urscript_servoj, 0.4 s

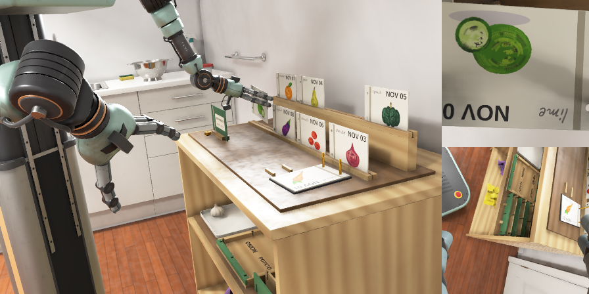R joints -16 9 119 55 -102 -57, 297 -100 188, -11 71 -70, 35 69 64, 126, tips 0 -75 146, 12 74 147, -12 74 147. L joints -62 58 70 -81 -43 84, 158 776 140, 65 65 -39, -68 73 9, 126, tips 0 89 137, 12 -87 138, -12 -89 136. Torso joints 877. Base. Camera 711 -587 390, -46 84 -28, 89 45 -10
servoj([-0.2859, 0.1518, 2.0749, 0.9651, -1.7761, -1.0018]) # right
rq_move(0) # right
set_thumb([0.000, -0.075, 0.146]) # right
set_index([0.012, 0.074, 0.147]) # right
set_middle([-0.012, 0.074, 0.147]) # right
servoj([-1.0751, 1.0048, 1.2243, -1.4224, -0.7530, 1.4720]) # left
rq_move(0) # left
set_thumb([0.000, 0.089, 0.137]) # left
set_index([0.012, -0.087, 0.138]) # left
set_middle([-0.012, -0.089, 0.136]) # left
set_torso([0.877])
set_base([0.000, 0.000, 0.0000])

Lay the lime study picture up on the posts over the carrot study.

servoj([-0.2864, 0.1509, 2.0758, 0.9640, -1.7763, -1.0019]) # right
servoj([-1.0205, 0.9826, 1.6164, -0.9933, -0.9054, 0.6667]) # left
set_thumb([0.000, 0.079, 0.142]) # left
set_index([0.012, -0.080, 0.142]) # left
set_middle([-0.012, -0.081, 0.141]) # left
